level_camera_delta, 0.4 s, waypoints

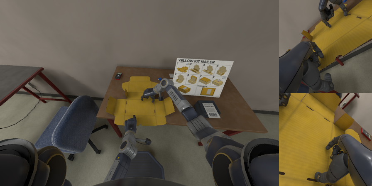R 66 649 436, 0 100 0, -98 0 18, 48, tips 16 4 123, 15 90 124, 6 44 75, -10 40 66, -21 39 59. L -40 674 243, 0 94 34, 0 34 -94, 29, tips 16 -17 107, 16 -77 107, 6 -44 74, -10 -40 66, -21 -39 60. Base. Head 0 52. Camera 665, 0 78 62, 100 0 0

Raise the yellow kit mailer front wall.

R501512498499500500498t496502499i501500500m500500500r500500500l500500499 L499500501500500500501t500500500i500500500m500500500r500500500l500500500 B500500500
